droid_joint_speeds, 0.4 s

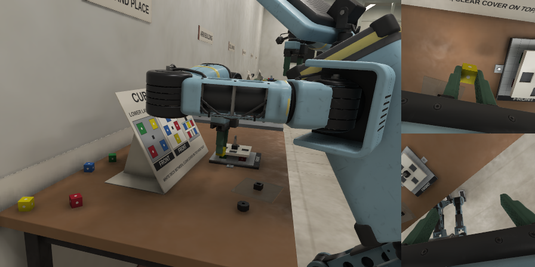R joints 154 58 -81 112 -58 115 -117, 393 -286 332, 0 0 -100, 0 -100 0, 110. L joints 123 41 -88 125 91 -92 100, 414 149 89, 2 1 -100, 28 -96 0, 24. Torso joints 330. Base. Camera -92 866 352, 62 -75 -24, -76 -65 5

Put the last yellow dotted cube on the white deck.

[0.00, 0.00, 0.00, 0.00, 0.00, 0.00, 0.00, 0.00, 0.01, -0.74, -0.03, -0.45, -0.02, 0.01, 0.52, 1.00, -0.001, 0.000, 0.000, 0.000]
